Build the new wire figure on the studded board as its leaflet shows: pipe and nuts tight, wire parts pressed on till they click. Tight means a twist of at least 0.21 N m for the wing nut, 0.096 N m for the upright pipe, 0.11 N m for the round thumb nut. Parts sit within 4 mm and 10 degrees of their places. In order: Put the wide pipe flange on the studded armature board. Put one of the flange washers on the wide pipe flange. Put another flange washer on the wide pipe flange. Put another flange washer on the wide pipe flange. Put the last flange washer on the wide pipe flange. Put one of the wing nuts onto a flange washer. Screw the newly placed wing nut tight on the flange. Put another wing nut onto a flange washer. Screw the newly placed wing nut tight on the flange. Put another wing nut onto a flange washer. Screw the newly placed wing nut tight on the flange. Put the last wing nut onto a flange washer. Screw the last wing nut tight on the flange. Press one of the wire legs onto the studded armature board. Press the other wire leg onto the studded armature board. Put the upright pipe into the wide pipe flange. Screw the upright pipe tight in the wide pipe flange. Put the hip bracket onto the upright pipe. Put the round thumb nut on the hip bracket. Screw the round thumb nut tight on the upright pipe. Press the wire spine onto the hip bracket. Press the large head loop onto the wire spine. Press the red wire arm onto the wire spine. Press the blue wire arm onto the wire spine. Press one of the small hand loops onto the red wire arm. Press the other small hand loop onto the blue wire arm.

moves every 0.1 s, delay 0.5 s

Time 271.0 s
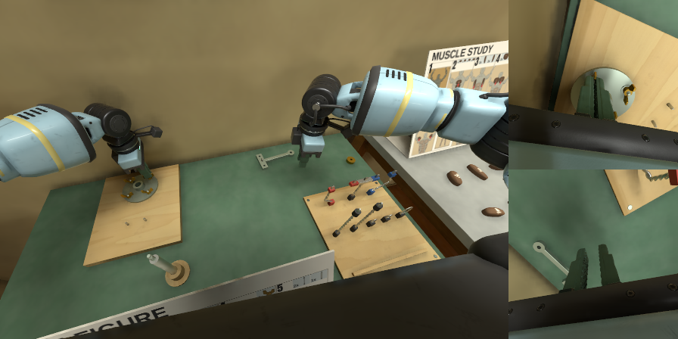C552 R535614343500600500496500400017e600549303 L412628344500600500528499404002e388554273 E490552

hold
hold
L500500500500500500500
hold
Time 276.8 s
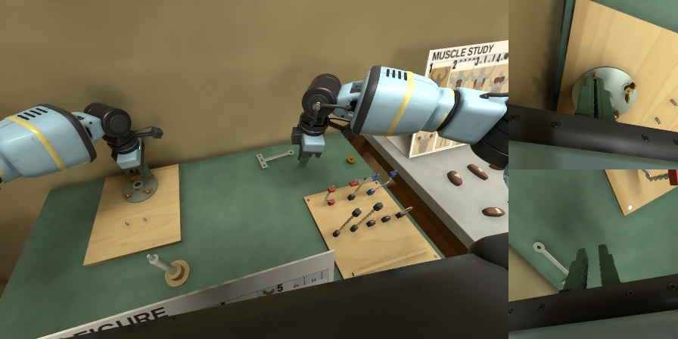C552 R535613343500600500495500400017e600549303 L412628344500600499530500405002e388554273 E490552

L500500500500499500515
hold
hold
hold
L500499500
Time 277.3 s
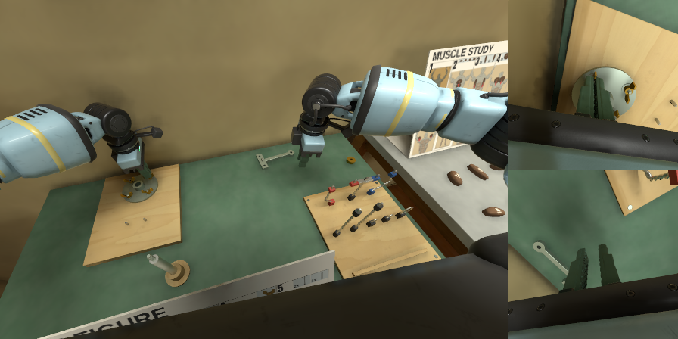C552 R535613343500600500496500400017e600549303 L412628344500600500533500405002e388554273 E490552

L500496500
L500489500
L500479499
L500470496
L499462489e487479491
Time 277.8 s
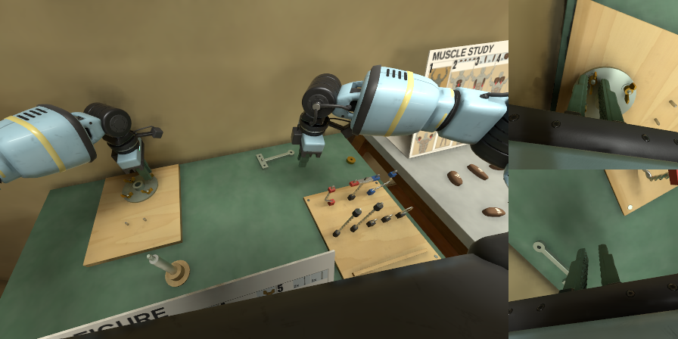C552 R535613343500600500495500400017e600549303 L412628344500600500533500406017e388554273 E490552

L500457482e483475486
L500457474
L500462469
L500471466
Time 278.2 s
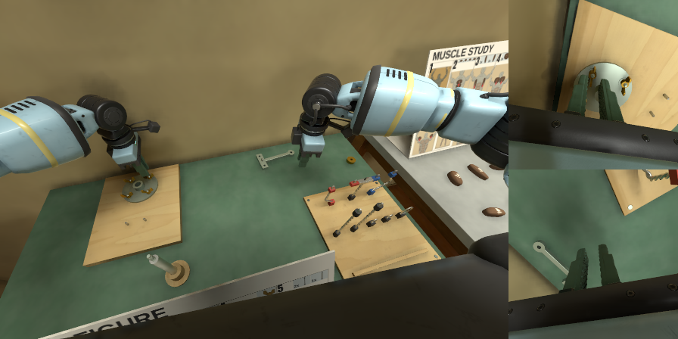C552 R535613343500600500495500400017e600549303 L412621343500600500533500406017e387552272 E490552

L500481468
L500495478
L500505488
hold
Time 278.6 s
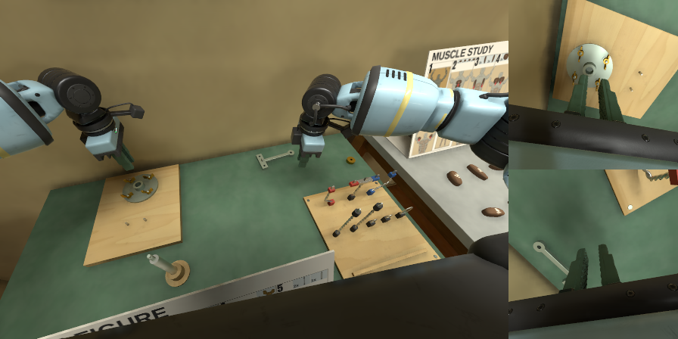C552 R535614343500600500495500400017e600549303 L412603334500600500533500406017e379543266 E490552

L500502499
hold
hold
B500501501
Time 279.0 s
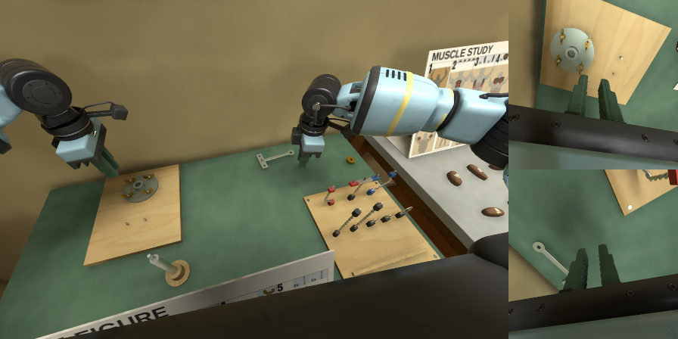C552 R535614344500600500495500400017e600549303 L412597323500600500533500406017e372540257 E490552

B499504507
B498510517
B497516528
B497522538
B496527547
B494530553
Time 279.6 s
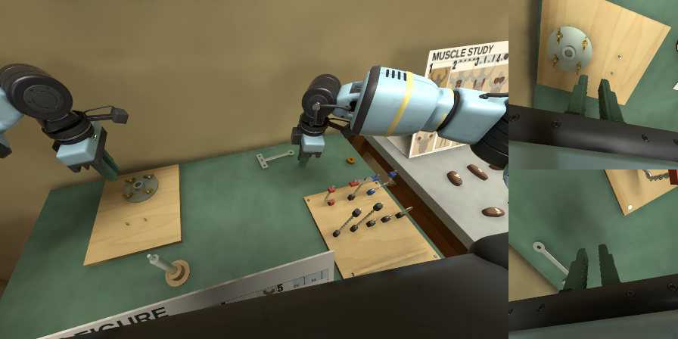C552 R535614343500600500495500400017e599549303 L412598322500600500533500406017e370540256 E490552

B493533557
B493534558
B494533557
B494531555
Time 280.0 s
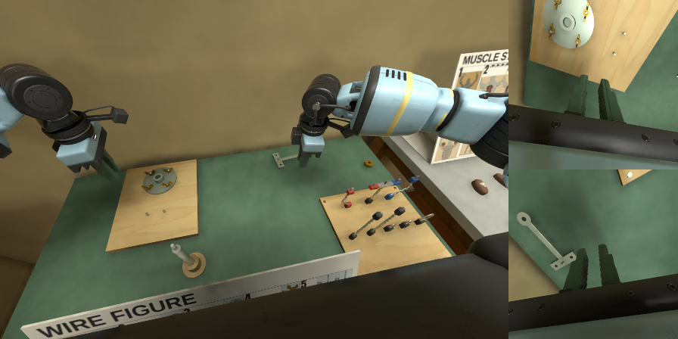C552 R535614343500600500496500400017e599549303 L411598322500600500533500406017e371540257 E490552

B495528550
B495524542
B496519533
B498513523
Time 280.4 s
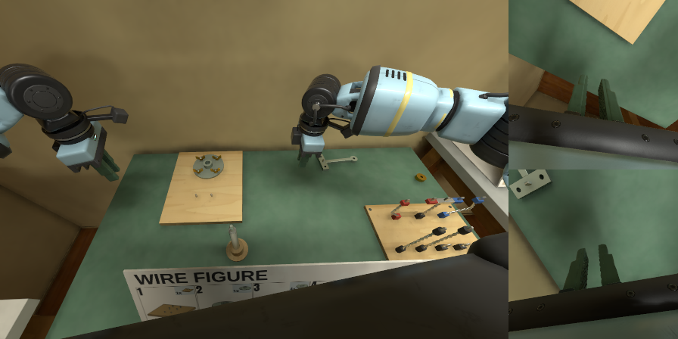C552 R535614343500600500496500400017e600549303 L412598322500600500533500406017e371540257 E490552

B499506512
hold
hold
hold
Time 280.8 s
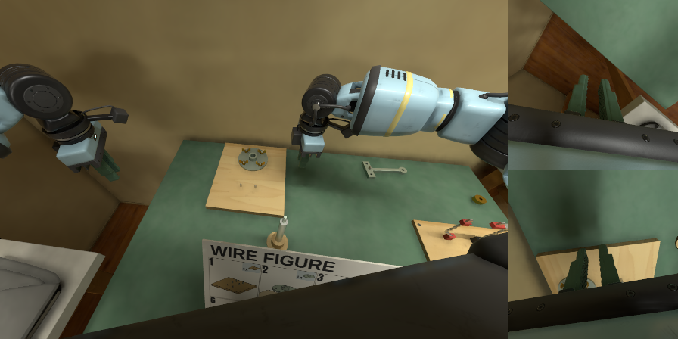C552 R535614343500600500495500400017e600549303 L412598322500600500533500406017e371540257 E490552

hold
R500498500
R502490498500501500500
R506480495500503500500
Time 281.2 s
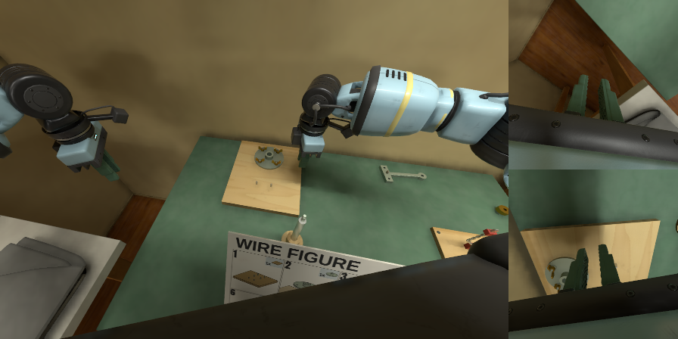C552 R535614343500600500495500400017e600549303 L412598322500600500533500406017e371540257 E490552

R515473488500505500500
R525469481500508500503
R531471475500510500500
R535475472499511500500
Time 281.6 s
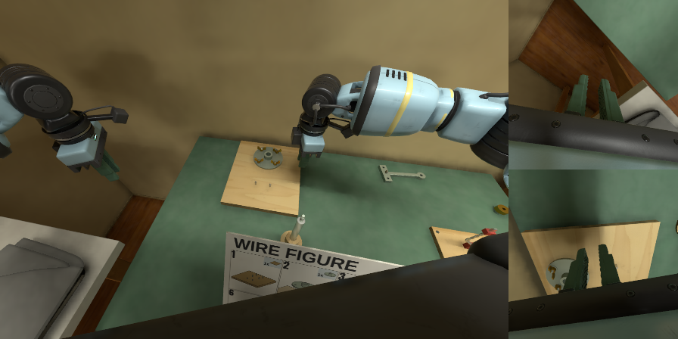C552 R535613343500600500495500400017e600549303 L412598322500600500533500406017e371540257 E490552

R537480470499511500500
R538483470500511499500
R539486469499511499500
R539487468499511500503
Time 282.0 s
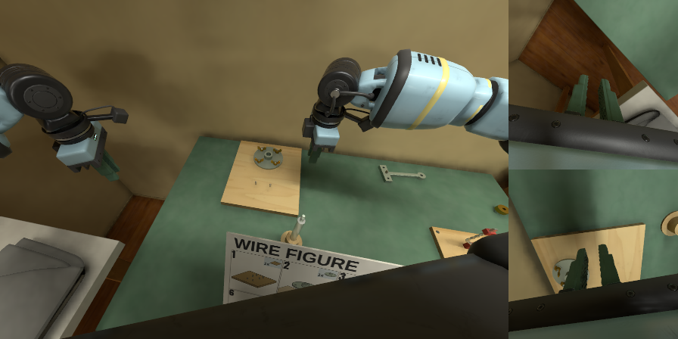C552 R542602338500600500488500401020e608544299 L412598322500600500533500406017e371540257 E490552

R540488468499511500500
R540491468499511500500
R540492468500511500500
R540493467500512499500
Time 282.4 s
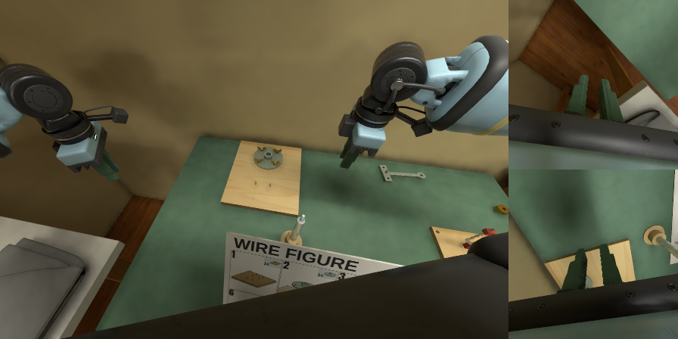C552 R557593325500600501471501404020e623541286 L412598322500600500533500406017e371540257 E490552

R540494467499511499500
R541495468499511500503
R541497468500511500500e510510442
R541498467499511500500e506512442
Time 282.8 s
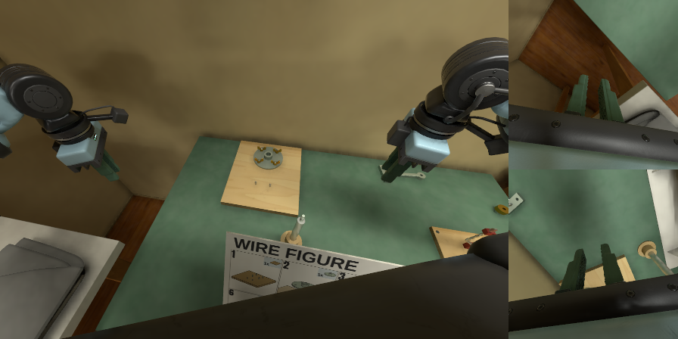C552 R575588311500600500455500410023e637541267 L412598322500600500533500406017e371540257 E490552

R540500467499511500500e500512443
R540502468500511500500e495502441 Le500499500
R539505468500511500500e490492441
R540507468500511499503e486491445
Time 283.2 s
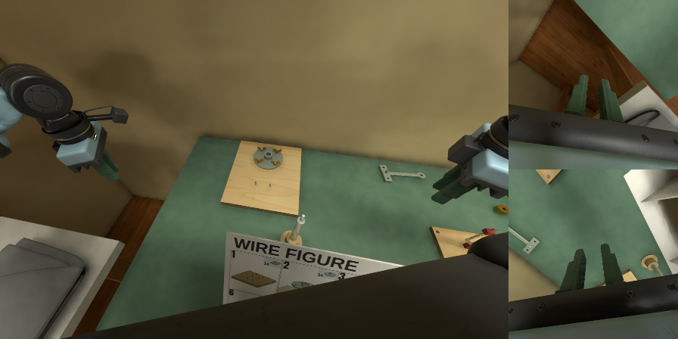C552 R592585297500600500441500420026e645543242 L412598322500600500533500406017e371540257 E490552

R537512471500510499500e485499452
R532516475500508500500
R520517484499505500500
R509514493
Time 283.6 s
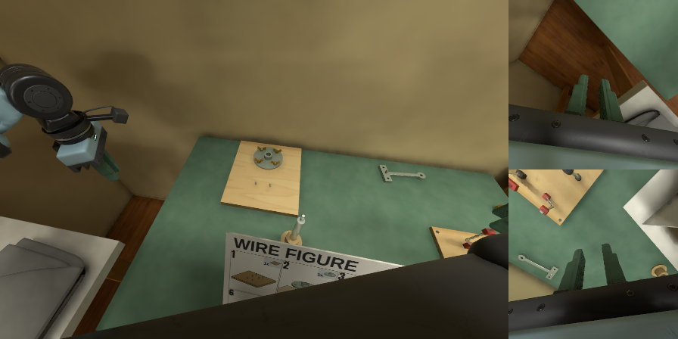C552 R610585282499600500428500431026e645547215 L412598322500600500533500406017e371540257 E490552

R503508498500501499500
hold
hold
hold
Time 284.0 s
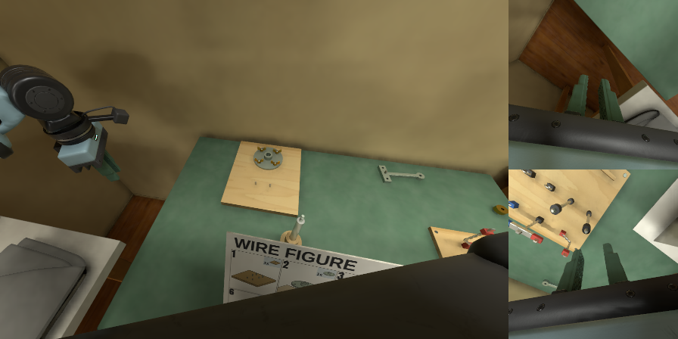C552 R626591269499600501418500442029e638547194 L412598323500600500533500406017e371541257 E490552

R501505501
R501511500
R501516500e499504498
R500517500e499506498
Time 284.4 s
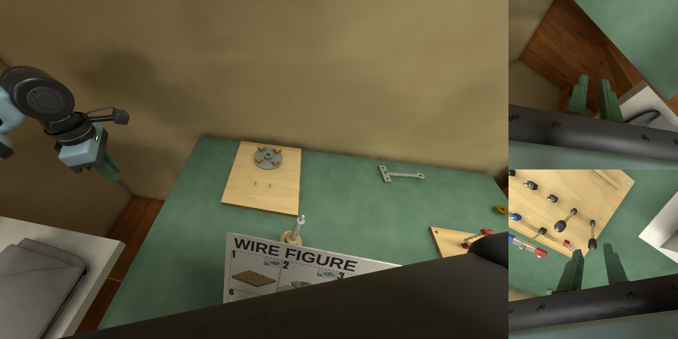C552 R629595267500600500417500445029e637546191 L412599322500600500533500406017e371541257 E490552

R500514500
R500510500
R500506500
hold
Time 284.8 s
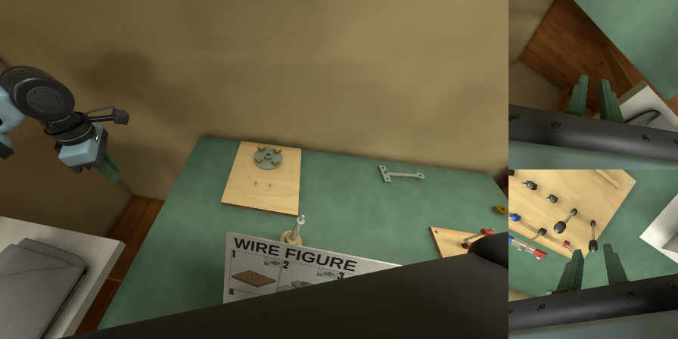C552 R629597267500600500417500444029e637546191 L412599322500600500533500406017e371541257 E490552

hold
R500500500500500500471
hold
hold
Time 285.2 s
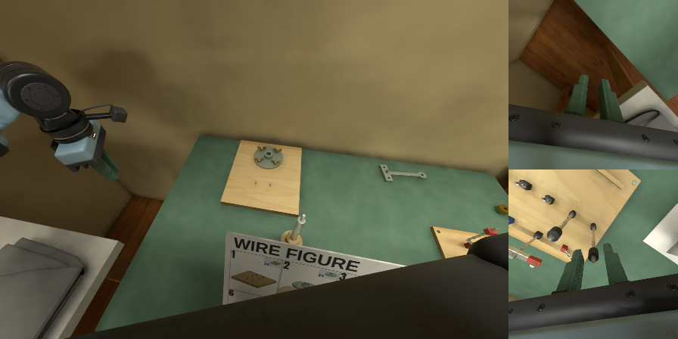C552 R629602267500600500417500444029e637546190 L412597322500600500533500406017e371540256 E490552

hold
R500499500
R500495500
R500491500
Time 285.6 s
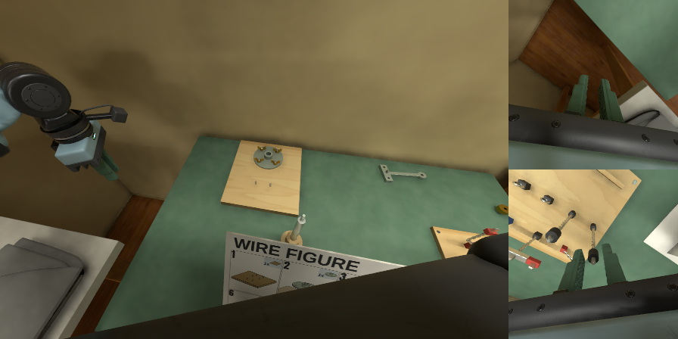C552 R629602267500600500417500444019e637546190 L412597322500600500533500406017e371540256 E490552

R500489500
R499488501
R493482504500498500500
R486476508500496500500e506499514
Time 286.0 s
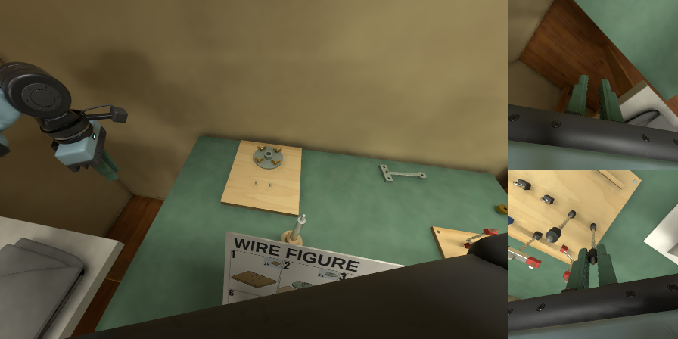C552 R629602267500600500417500444013e637546190 L412597322500600500533500406017e371540257 E490552

R474475514500494500500e511501524
R464478520500492500500e514498537
R459483523499490500500e515494546
R457487523499490501500e513497551
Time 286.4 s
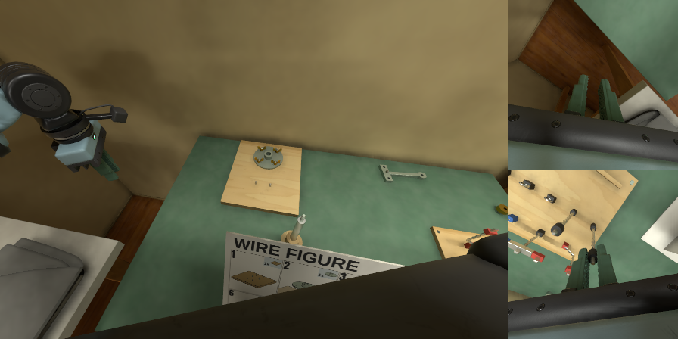C552 R628596267500600500417500444013e637545191 L412597322500600500533500406017e371540257 E490552

R457489524500490501500
R457491524500489500500
R456493524500489500500
R455495524500490501500
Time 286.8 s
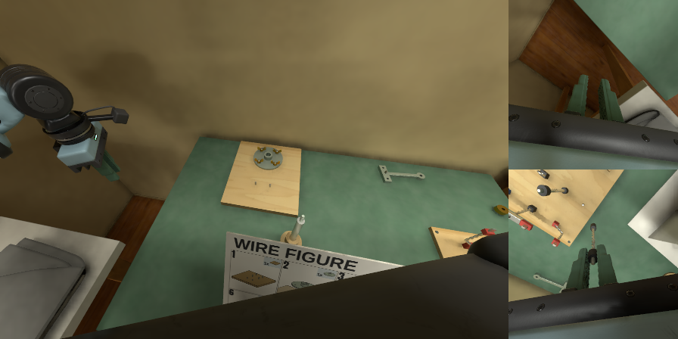C552 R616587274501600500423501436013e641545201 L412598322500600500533500406017e371540257 E490552

R456496524500490501500
R456496524501490501500
R456497525501489500500
R456498525500489500500
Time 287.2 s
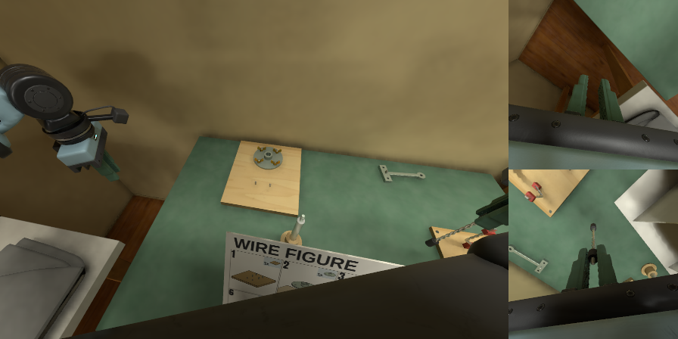C552 R597582285501600499435500424013e646543226 L412598322500600500533500406017e371540257 E490552

R456499524500490501500e471495553
R456500524500490501500
R456500524501490500500
R456502524501490500500
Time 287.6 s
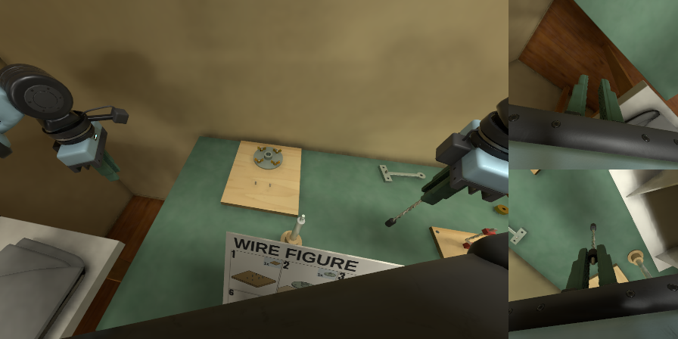C552 R577580296500600500448500415013e642542254 L412598322500600500533500406017e371540257 E490552

R456503524500489500500
R456503525500489501500
R456504525501490501500
R456505524501490500500e459499526
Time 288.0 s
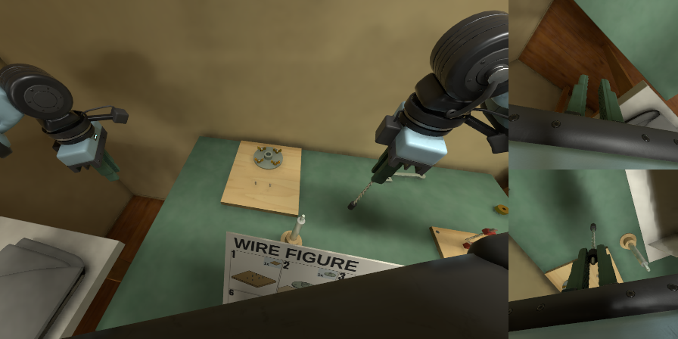C552 R558580307500600499462499407013e630540278 L412598322500600500533500406017e371540257 E490552

R456507524500489500500e457497523
R457509524501489501500e459501519
R458511524501490501500
R459514524501490500500
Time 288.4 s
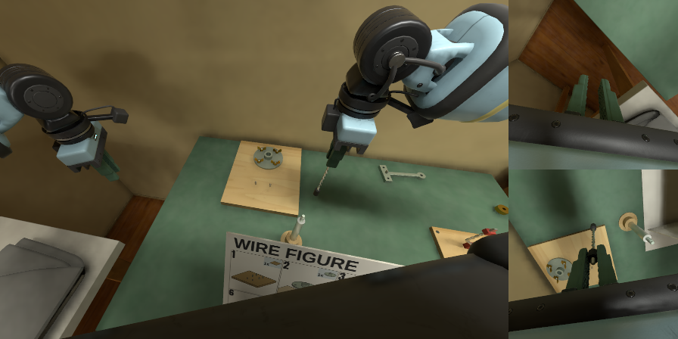C552 R538581318500600499477499403013e613541295 L412598322500600500533500406017e371540257 E490552

R463518521501491500500
R469522517500494501500
R481520511500496501500
R492515505
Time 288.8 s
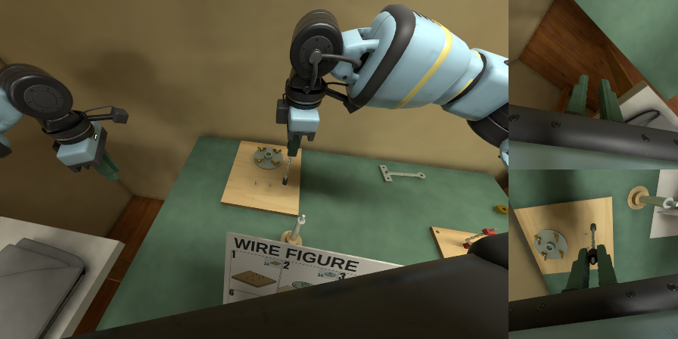C552 R519585329500600500494500400013e594541306 L412598322500600500533500406017e371540257 E490552

R499508502
hold
hold
hold
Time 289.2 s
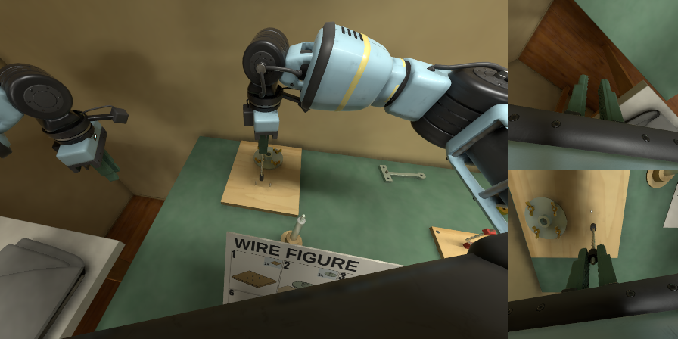C552 R504593337500600499505499400013e576544311 L412598322500600500533500406017e371540257 E490552

hold
hold
hold
R501500500
hold
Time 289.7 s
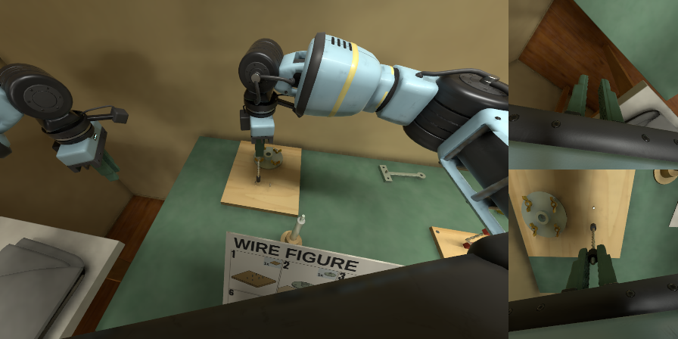C552 R503596338500600500506500400013e574546311 L412598322500600500533500406017e371540257 E490552

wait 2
R498501500
R496501501
R495502501
R495502501
R496502501
R498502500
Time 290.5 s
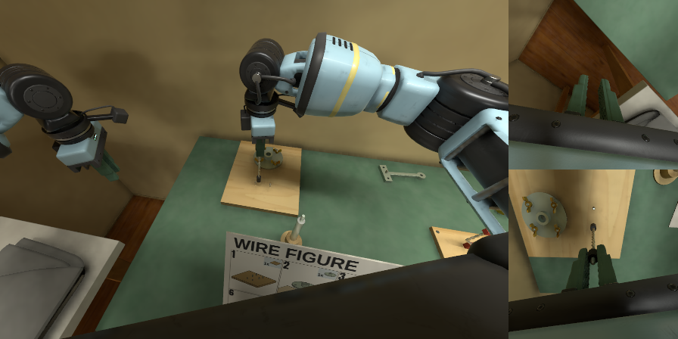C552 R503596338500600500506500400013e575546311 L412598322500600500533500406017e371540257 E490552

R500503500
R500503500
R500504500
R500505500
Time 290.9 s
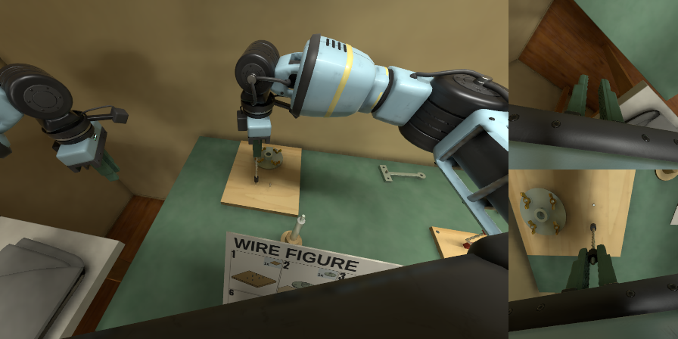C552 R501597339500600500506500400013e573547311 L412598322500600500533500406017e371540257 E490552

R500505500
R500505500
R500504500
R500503500
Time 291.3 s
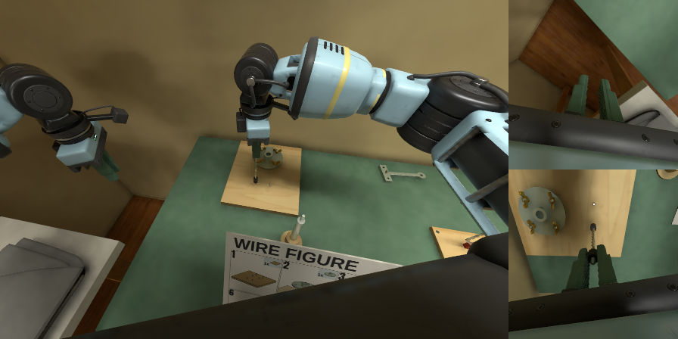C552 R500598339500600500506500400013e572547311 L412598322500600500533500406017e371540257 E490552

R500503500
R500503500
R500504500
R500505500
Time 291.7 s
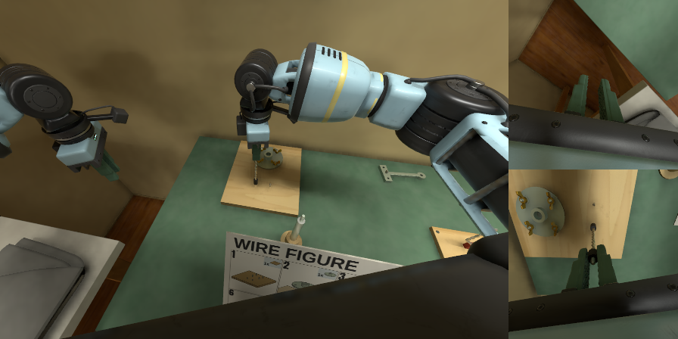C552 R501600338500600500506500400013e572548311 L412598322500600500533500406017e371540257 E490552

R500507500
R500508500
R500509500
R500510500
R500500501
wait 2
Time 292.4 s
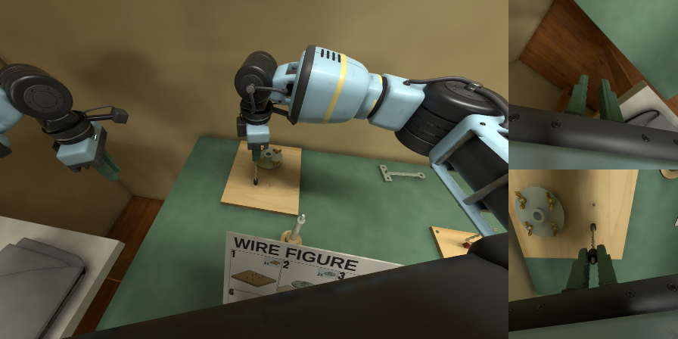C552 R500601339500600500506500400013e572549312 L412598322500600500533500406017e371540257 E490552

hold
hold
hold
R501499501
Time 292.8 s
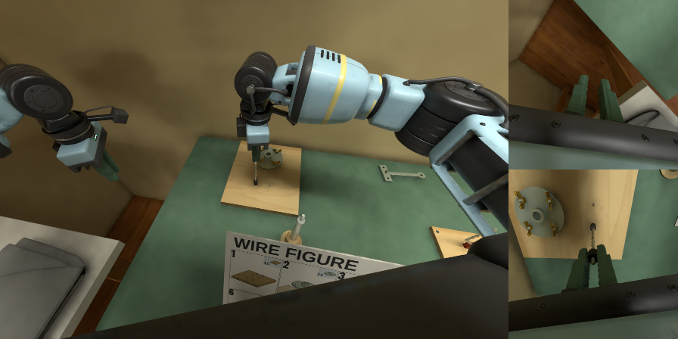C552 R500601338500600500506500400013e572549311 L412598322500600500533500406017e371540257 E490552

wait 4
R501498501500500500511
hold
R500499500
hold
R499496500
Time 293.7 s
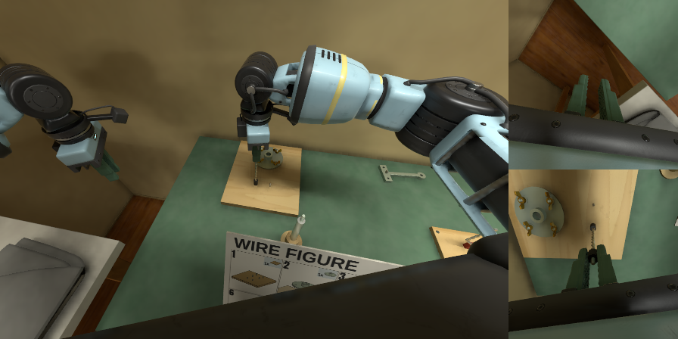C552 R501601338500600500506500400013e572549311 L412598322500600500533500406017e371540257 E490552

R500489500
R500483500
R500482500
R504480498
